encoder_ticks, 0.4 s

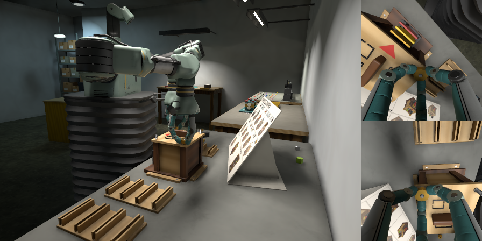R joints 99 62 -101 117 -120 103 71, 426 -318 154, 0 0 -100, -67 74 0, 20, tips 0 -18 146, 16 8 146, -15 9 146. L joints 105 -10 -105 98 -101 84 -132, 352 -145 153, 0 0 -100, -85 53 0, 20, tips 0 16 145, 17 -9 147, -15 -10 146. Torso joints 415. Base. Camera 557 -1059 387, -19 96 -22, 98 19 1
3174,2753,899,3384,683,3214,2851,20,0,-18,146,16,8,146,-15,9,146,3245,1931,857,3162,896,3006,543,20,0,16,145,17,-9,147,-15,-10,146,415,0,0,2048

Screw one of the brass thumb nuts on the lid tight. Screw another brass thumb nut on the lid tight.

3186,2753,883,3385,691,3206,2899,20,0,11,129,-20,-7,119,17,-14,118,3247,1931,858,3163,898,3007,543,5,1,-2,135,-11,5,128,12,1,129,416,0,0,2048
